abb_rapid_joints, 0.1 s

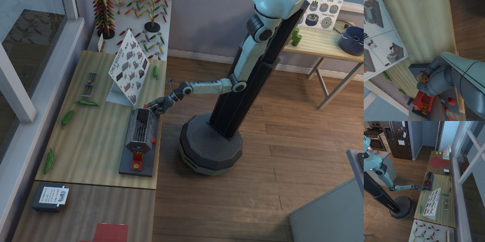R joints 33 -7 102 18 -40 155, 571 -282 82, 95 -30 8, 5 -8 -100, 4, tips 25 41 148, 23 73 150, 8 54 76, -13 52 68. Torso joints 687. Base. Camera 1278 372 1352, -51 -29 -81, -66 74 15
MoveAbsJ [33.5,-7.0,102.1,17.6,-39.8,154.9], vmax, fine, tool0;
g_MoveTo 3.8;
Set_thumb [25.2,40.9,148.4];
Set_index [23.4,73.5,150.3];
Set_middle [8.0,54.2,76.0];
Set_ring [-13.3,51.9,67.6];
Set_torso [686.7];
Set_base [0.0,0.0,0.0];

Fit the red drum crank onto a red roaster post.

MoveAbsJ [31.5,-5.9,100.5,16.4,-38.4,156.3], vmax, fine, tool0;
g_MoveTo 0.0;
Set_thumb [23.6,74.4,134.5];
Set_index [27.8,39.2,134.3];
Set_middle [8.0,54.3,76.0];
Set_ring [-13.3,52.0,67.6];
